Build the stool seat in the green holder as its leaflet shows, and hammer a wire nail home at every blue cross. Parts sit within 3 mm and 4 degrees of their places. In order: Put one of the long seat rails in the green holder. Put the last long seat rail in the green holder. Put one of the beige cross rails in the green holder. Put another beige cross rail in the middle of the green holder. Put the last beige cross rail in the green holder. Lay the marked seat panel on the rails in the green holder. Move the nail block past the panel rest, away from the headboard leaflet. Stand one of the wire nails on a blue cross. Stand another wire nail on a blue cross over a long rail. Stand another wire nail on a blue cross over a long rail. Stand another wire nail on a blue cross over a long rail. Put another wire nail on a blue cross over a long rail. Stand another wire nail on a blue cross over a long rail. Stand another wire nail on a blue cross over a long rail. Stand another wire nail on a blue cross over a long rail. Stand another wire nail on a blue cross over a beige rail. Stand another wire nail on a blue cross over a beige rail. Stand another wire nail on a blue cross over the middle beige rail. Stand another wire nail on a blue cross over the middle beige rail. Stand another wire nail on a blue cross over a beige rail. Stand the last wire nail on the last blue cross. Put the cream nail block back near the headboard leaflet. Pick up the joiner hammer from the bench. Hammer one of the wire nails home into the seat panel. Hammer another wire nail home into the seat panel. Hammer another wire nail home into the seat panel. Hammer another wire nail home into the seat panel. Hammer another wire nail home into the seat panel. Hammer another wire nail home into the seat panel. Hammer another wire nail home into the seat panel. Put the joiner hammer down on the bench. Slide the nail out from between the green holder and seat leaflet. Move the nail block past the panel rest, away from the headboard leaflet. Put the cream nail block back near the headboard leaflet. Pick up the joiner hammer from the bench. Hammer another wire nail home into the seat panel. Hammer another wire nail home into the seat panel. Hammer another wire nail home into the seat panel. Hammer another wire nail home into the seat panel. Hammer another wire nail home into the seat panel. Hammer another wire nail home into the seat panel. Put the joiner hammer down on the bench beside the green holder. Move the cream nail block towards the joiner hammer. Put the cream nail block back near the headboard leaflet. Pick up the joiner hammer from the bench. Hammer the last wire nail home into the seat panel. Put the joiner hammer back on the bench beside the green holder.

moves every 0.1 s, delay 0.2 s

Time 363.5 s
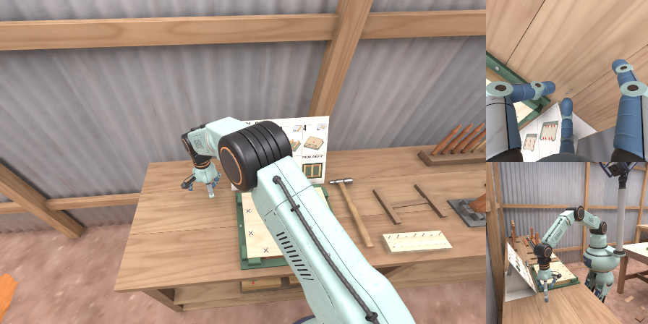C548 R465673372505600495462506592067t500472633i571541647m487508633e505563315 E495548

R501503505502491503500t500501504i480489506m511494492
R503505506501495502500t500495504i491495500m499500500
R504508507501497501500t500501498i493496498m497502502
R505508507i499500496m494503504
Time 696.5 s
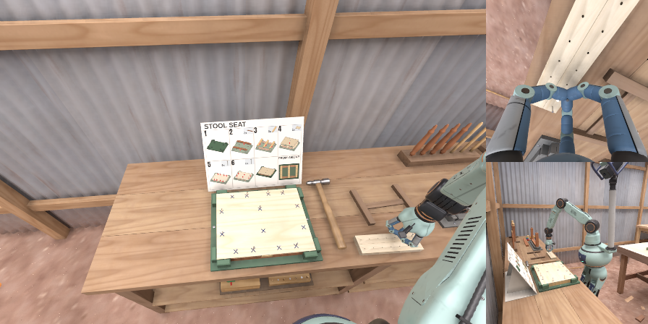C548 R639680331500600500493500600000t500494631i506503631m495503632e604545300 E495548

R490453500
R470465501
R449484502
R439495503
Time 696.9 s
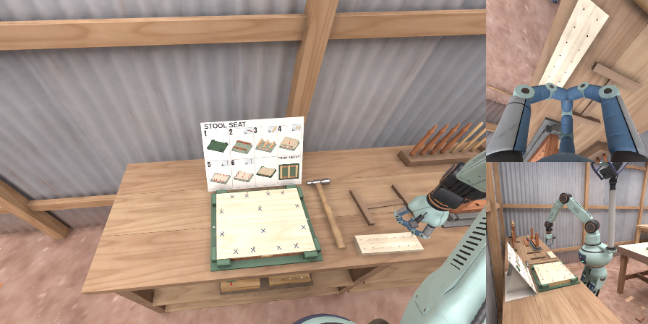C548 R635662331501600500493500600000t500494631i506503631m495503632e596533294 E495548

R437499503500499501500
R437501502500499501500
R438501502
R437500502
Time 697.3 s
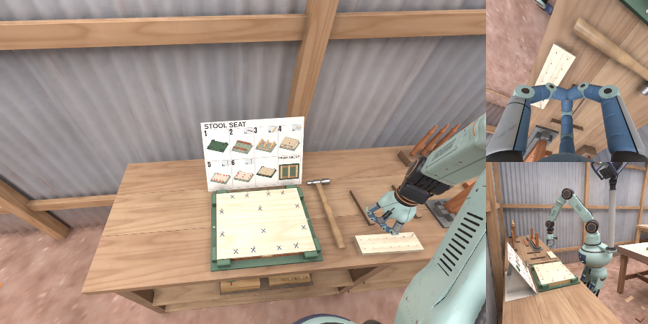C548 R612660332501600500493500600000t500494631i506503631m495503632e582525293 E495548

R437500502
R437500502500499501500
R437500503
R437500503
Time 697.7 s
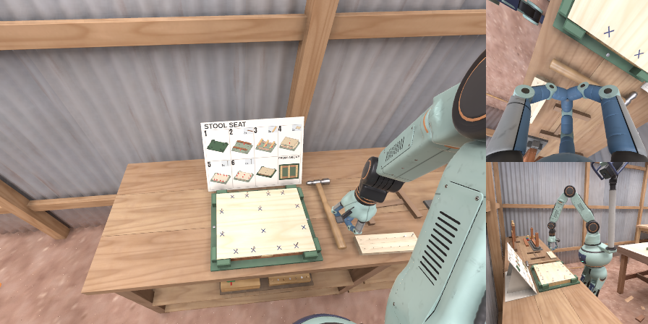C548 R581660332501600500492500600000t500494631i506503631m495503632e568521294 E495548

R436501502
R436501503
R436500503
R437500503500499501500
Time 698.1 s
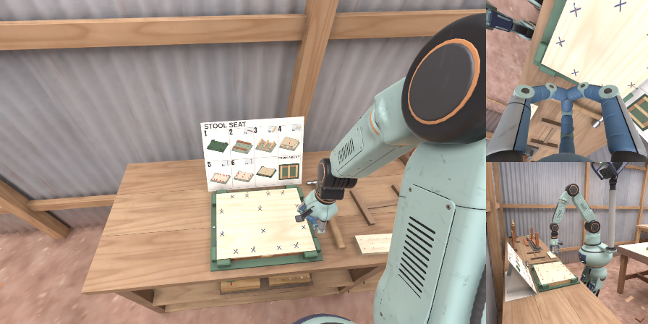C548 R553660333501600500491500600000t500494631i506503631m495503632e554519294 E495548

R437502503
R445510502
R457520502
R475528502
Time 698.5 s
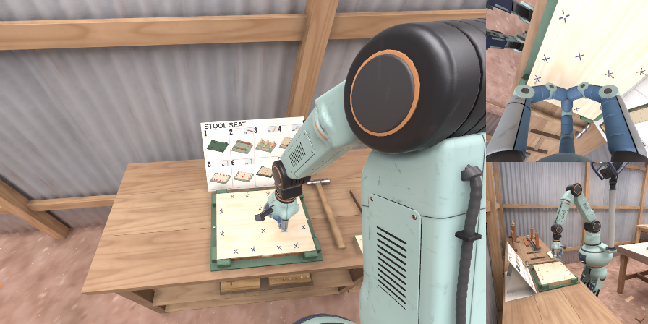C548 R526660334501600500491500600000t500494631i506503631m495503632e540520294 E495548

R491532502
R499529501
R501521500
R500511500
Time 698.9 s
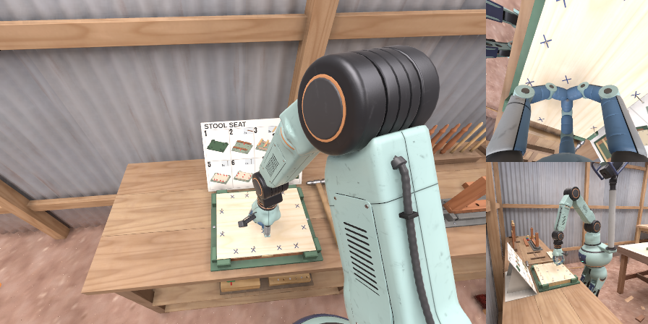C548 R517672334501600500491500600000t500494631i506503631m495503632e531528302 E495548

R500504500
hold
hold
hold
R501505501
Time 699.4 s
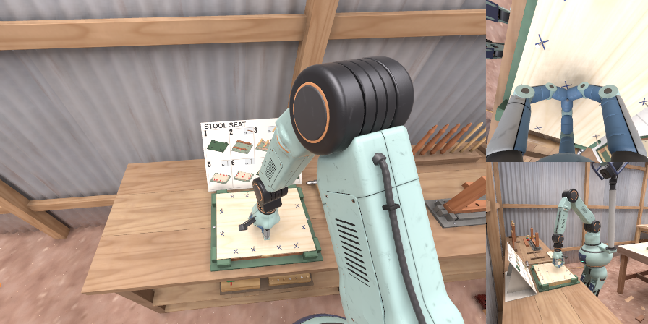C548 R517677334500600500491500600000t500494631i506503631m495503632e530532306 E495548

R501509501
R501509500
R501507500
R500506500
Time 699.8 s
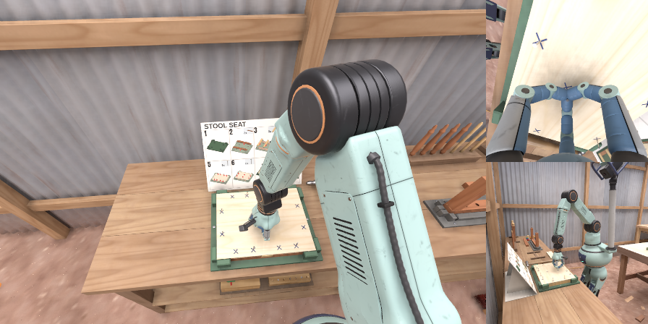C548 R517679334500600500491500600000t500494631i506503631m495503632e530534307 E495548

R500507499
R500509499
R500511499
hold
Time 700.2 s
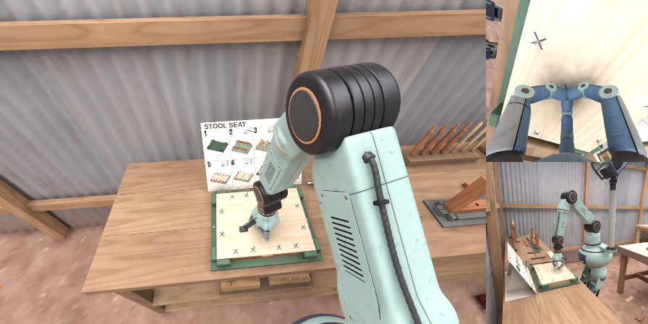C548 R517680335500600500491500600000t500494631i506504631m495503631e529535309 E495548

R501510499
hold
hold
hold
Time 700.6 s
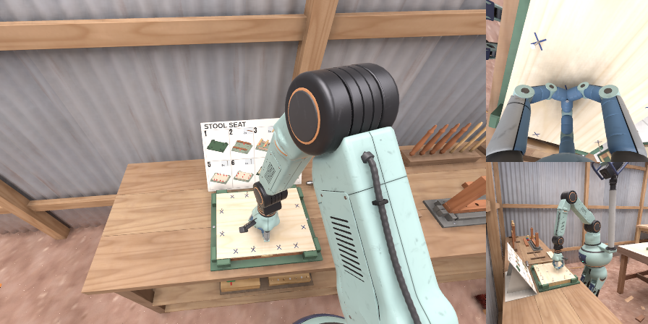C548 R517681334500600501491499600000t500494630i506503630m495503630e529536309 E495548

hold
hold
R500511499
hold
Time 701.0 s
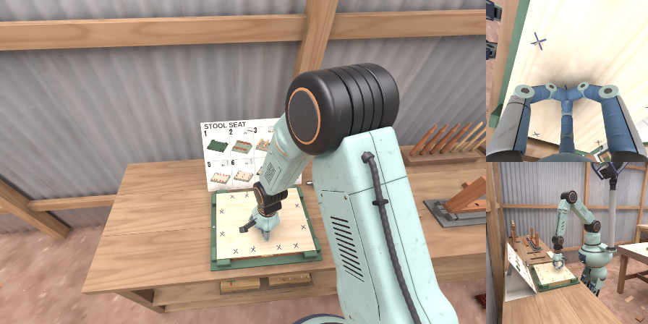C548 R517681334500600501491499600000t500494630i506503630m495503630e529535309 E495548

R501512499i478487478m522487478
R501513499
hold
hold
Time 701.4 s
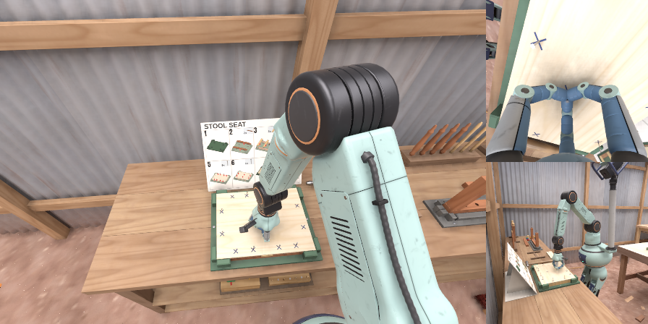C548 R517681335500600501491499600000t500494630i506503630m495503630e529536309 E495548

hold
hold
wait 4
R500514499
hold
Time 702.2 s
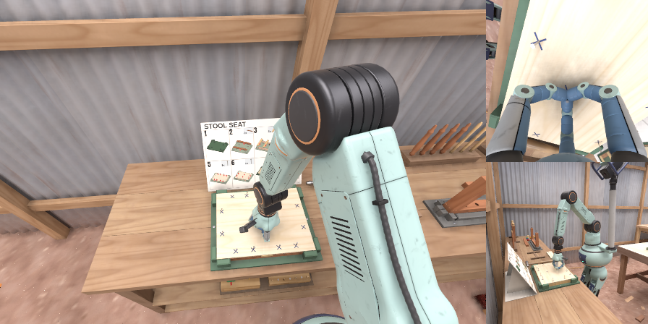C548 R517681335500600501491499600000t500494630i506503630m495503630e529536309 E495548

Rt500516488
hold
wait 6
R500515499
hold
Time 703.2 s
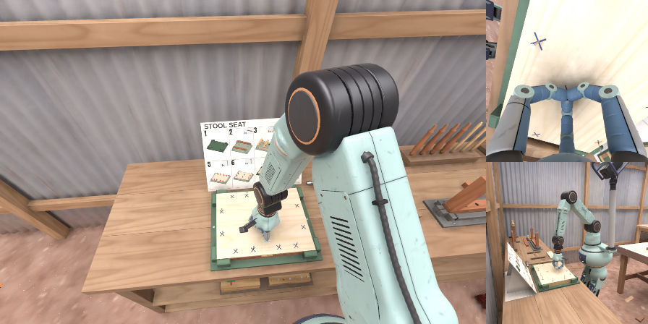C548 R517681335500600501491499600000t500494629i506503630m495503630e529536310 E495548

hold
hold
hold
hold
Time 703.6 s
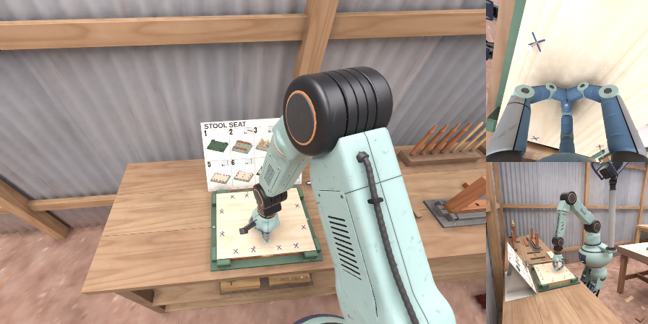C548 R518683334500600500491500600000t500494630i506503630m495503630e529537310 E495548

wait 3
R500505500
R500503500
R500502500
R500501500
R500501500
